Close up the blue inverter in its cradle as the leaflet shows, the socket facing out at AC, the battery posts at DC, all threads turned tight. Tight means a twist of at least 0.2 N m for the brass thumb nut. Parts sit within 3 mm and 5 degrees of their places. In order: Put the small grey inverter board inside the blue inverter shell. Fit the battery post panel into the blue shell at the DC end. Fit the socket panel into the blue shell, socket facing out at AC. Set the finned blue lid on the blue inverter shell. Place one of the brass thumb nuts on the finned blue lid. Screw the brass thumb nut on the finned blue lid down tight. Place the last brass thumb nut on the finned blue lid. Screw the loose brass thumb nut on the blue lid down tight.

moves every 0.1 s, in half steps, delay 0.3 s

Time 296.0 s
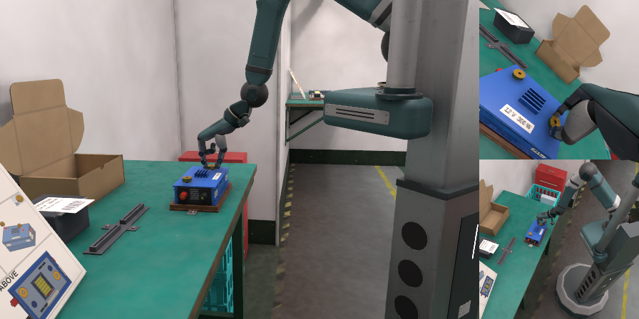C515 R483578511494600501403494522009t509529624i516561627m506544564e542443502

R507500507489516503500
R508500506489516503500t516524492i504471488
R507500504489516503500
R507500504487518504500t517524492
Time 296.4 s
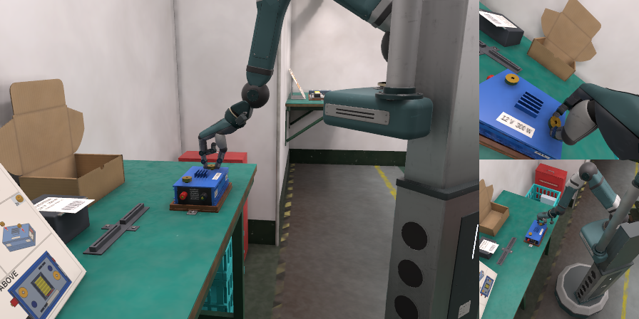C515 R483578511491599494406494533009t508529624i517560627m506545563e542444502

R508500506487518504500
R508500506489516505500t518525492
R508500506489516505500
R508500506489516505500
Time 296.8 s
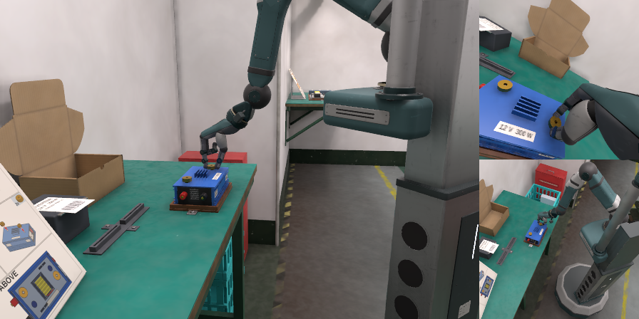C515 R483578511487598487410494544009t508529624i516561628m506545563e542444503

R508502506489516505500
hold
R507500504496506501500
hold
